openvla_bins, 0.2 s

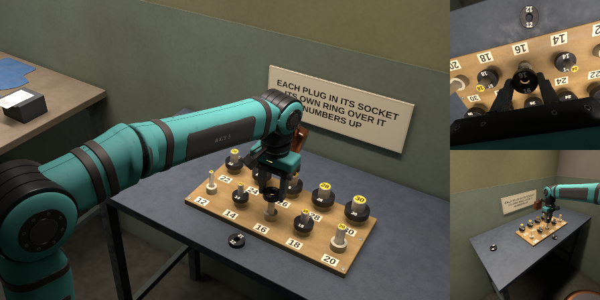R 114 101 1144, 0 82 57, -83 -32 46, 44. Camera 830, 0 -82 -58

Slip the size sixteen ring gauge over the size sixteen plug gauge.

127 136 133 128 128 128 90
